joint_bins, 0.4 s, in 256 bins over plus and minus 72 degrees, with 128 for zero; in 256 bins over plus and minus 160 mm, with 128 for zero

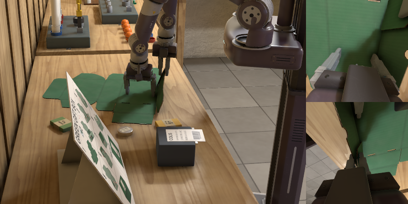R joints -19 48 13 112 -4 6 -68, 385 -80 864, 1 0 -100, 100 2 1, 17. L joints -14 54 30 76 41 22 -116, 461 36 818, 0 -25 -97, -100 1 0, 94. Torso joints 777. Base. Camera 158 1744 1568, 13 -90 -42, -99 -16 2

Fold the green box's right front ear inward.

129 128 128 128 129 128 126 124 128 128 128 128 128 128 128 255 128 128 128 128
